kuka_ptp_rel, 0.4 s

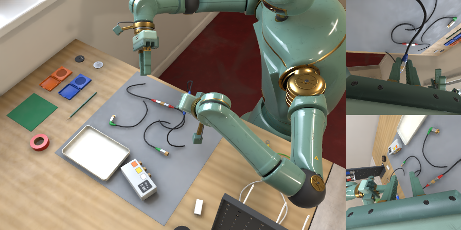R joints 111 6 -59 68 -105 86 12, 647 117 179, 1 78 -63, 38 -58 -72, 29. L joints 101 78 -56 123 -88 81 92, 519 232 131, 25 -64 -73, 87 -18 46, 13. Torso joints 81. Camera 594 825 885, -3 -60 -80, -100 5 0

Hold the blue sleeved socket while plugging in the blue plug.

R: PTP_REL {A1 3.37, A2 -1.17, A3 -2.95, A4 -1.19, A5 -2.10, A6 2.15, A7 1.83}
L: PTP_REL {A1 -2.26, A2 1.05, A3 -3.45, A4 1.30, A5 -5.71, A6 5.81, A7 9.53}
L: GRIP(0.0)
